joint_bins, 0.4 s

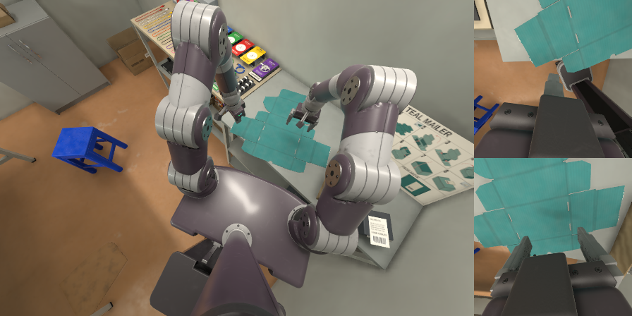R joints -14 38 16 88 -1 33 15, 503 -84 170, 7 0 -100, 0 -100 0, 94. L joints 6 24 22 114 29 17 -68, 414 197 168, 11 -13 -99, -57 -82 4, 0. Torso joints 836. Base. Camera -5 23 825, 33 14 -93, 39 -92 0

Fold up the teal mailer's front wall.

132 135 123 115 128 134 124 255 109 83 191 120 200 123 19 0 128 128 128 128
